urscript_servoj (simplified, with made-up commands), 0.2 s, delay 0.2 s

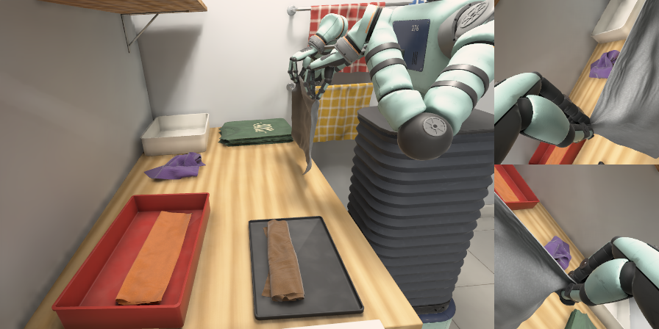R joints 47 34 -31 144 101 -164 132, 384 -118 1093, 17 -1 -99, 98 13 17, 0, tips 12 34 105, 18 41 105, 5 40 106. L joints 41 36 -22 144 89 -139 93, 386 127 1093, 17 0 -99, -91 38 -16, 0, tips 11 -30 105, 15 -43 105, 4 -42 106. Torso joints 313. Base. Camera 599 885 1258, -3 -90 -43, -100 5 -5
right: servoj([0.8126, 0.5977, -0.5473, 2.5112, 1.7684, -2.8621, 2.2977])
right: rq_move(255)
right: set_thumb([0.012, 0.034, 0.105])
right: set_index([0.018, 0.041, 0.105])
right: set_middle([0.005, 0.040, 0.106])
left: servoj([0.7098, 0.6309, -0.3881, 2.5060, 1.5539, -2.4207, 1.6229])
left: rq_move(255)
left: set_thumb([0.011, -0.030, 0.105])
left: set_index([0.015, -0.043, 0.105])
left: set_middle([0.004, -0.042, 0.106])
set_torso([0.313])
set_base([0.000, 0.000, 0.0000])

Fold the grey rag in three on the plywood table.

right: servoj([0.6383, 0.5001, -0.5256, 2.4606, 1.3827, -2.6261, 1.9157])
right: set_thumb([0.014, 0.054, 0.098])
right: set_index([0.016, 0.028, 0.099])
right: set_middle([0.004, 0.034, 0.102])
left: servoj([0.5694, 0.5481, -0.3915, 2.4548, 1.3395, -2.3001, 1.4068])
left: set_thumb([0.015, -0.050, 0.097])
left: set_index([0.016, -0.029, 0.100])
left: set_middle([0.003, -0.036, 0.102])
